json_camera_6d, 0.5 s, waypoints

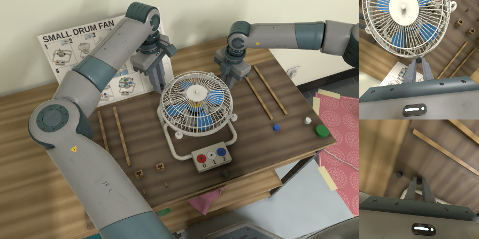R 176 -116 1023, -5 56 83, 63 66 -41, 18. L -68 -115 877, 10 55 83, -51 74 -43, 18. Base. Camera 849, -2 -51 -86
{"right": {"position": [0.176, -0.116, 1.023], "rotation": [0.773, -0.505, 0.385, 0.633, 0.657, -0.410], "gripper": 0.018}, "left": {"position": [-0.068, -0.115, 0.877], "rotation": [0.852, 0.386, -0.353, -0.514, 0.742, -0.430], "gripper": 0.018}, "base": [0.000, 0.000, 0.000]}

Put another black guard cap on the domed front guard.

{"right": {"position": [0.176, -0.116, 1.023], "rotation": [0.771, -0.507, 0.385, 0.635, 0.656, -0.409], "gripper": 0.000}, "left": {"position": [-0.069, -0.114, 0.879], "rotation": [0.851, 0.383, -0.360, -0.516, 0.739, -0.433], "gripper": 0.000}, "base": [0.000, 0.000, 0.000]}
